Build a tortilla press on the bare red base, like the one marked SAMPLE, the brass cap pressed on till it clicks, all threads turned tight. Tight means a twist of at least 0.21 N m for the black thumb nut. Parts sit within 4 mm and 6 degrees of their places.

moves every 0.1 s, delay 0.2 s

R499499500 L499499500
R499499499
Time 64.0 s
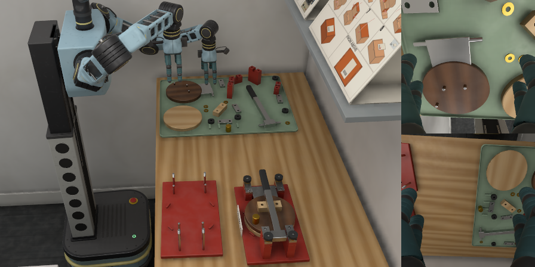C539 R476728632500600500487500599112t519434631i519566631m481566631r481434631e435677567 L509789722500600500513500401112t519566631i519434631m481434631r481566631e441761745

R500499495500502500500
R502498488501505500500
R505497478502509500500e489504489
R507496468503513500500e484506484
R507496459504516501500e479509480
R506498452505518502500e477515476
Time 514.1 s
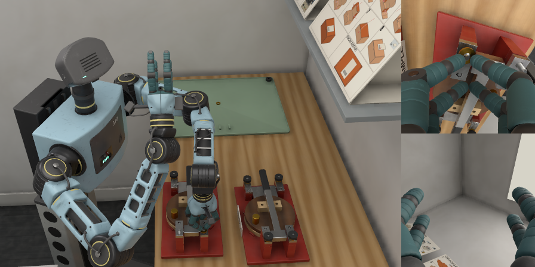C539 R477649510497424565503434425099t519442631i519558631m481558631r481442631e443753447 L502786500497599510405501469014t518515631i519485630m481487631r481514630e496728571

hold
L500498503
L501492512500497500500
L501486525499493500500
L503488545499488499500
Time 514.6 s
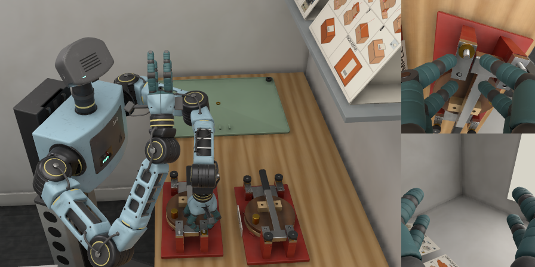C539 R477649510497424565503434425099t519442631i519558631m481558631r481442631e443753447 L502786501497599510405501469025t518520631i519479631m481480631r481521631e497728572

L505493563499483499500
L506498575500480499500
L505499579500479499500e514498577
L505499579500479500500e506499577
L504499578500479500500e498500577
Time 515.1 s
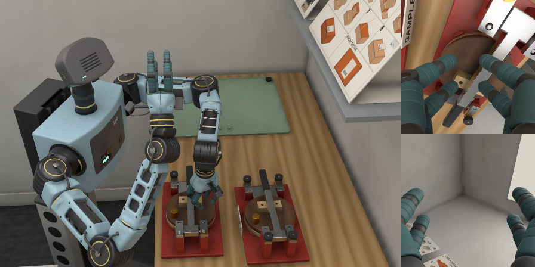C539 R477649511497425566503434425099t519442631i519558631m481558631r481442631e443752447 L504783526497600507415502447025t518520631i519479631m481480631r481521631e505726599

L504500578500479500500e490502576
L505500578500479500500e481501577
L505500578500479500500
L505500578501479501500
L504500578501479501500
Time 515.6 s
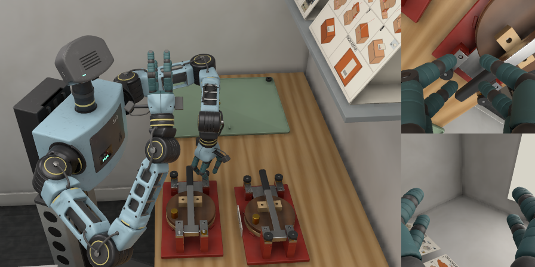C539 R477650511497425566503434425099t519442631i519558631m481558631r481442631e443753447 L507782560496600504436501423025t518520631i519479631m481480631r481521631e500726634

L504500578501479500500
L504500578501479500500
L505500578501479500500
L505500577500479501500
L505500578500479501500
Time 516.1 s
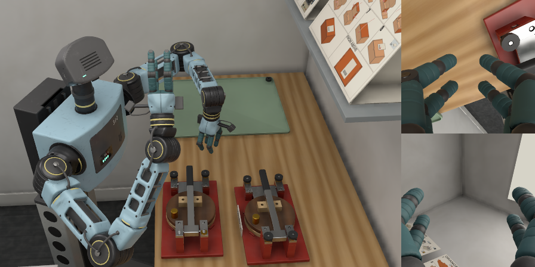C539 R477649511497425566503434425099t519442631i519558631m481558631r481442631e443752447 L509782594495600502464500407025t518520631i519479631m481480631r481521631e477731662

L505500578501479501500
L505500578501478501500
L504500577501478501500
L504499577501479501500e461506508
L504499578501479501500e470506505
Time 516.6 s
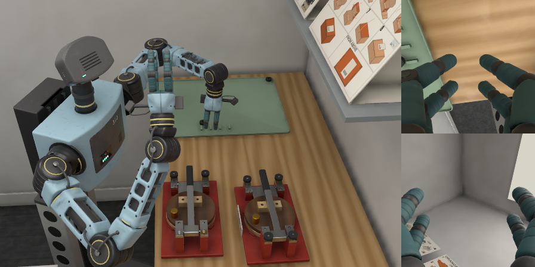C539 R477649511497425566503434425099t519442631i519558631m481558631r481442631e443752447 L511783628493600499495498400025t518520631i519479631m481480631r481521631e453734673

L505500578501479501500e477506503
L504500578501479501500
L505500578501479501500
L504500578502479501500
L504499577502479501500
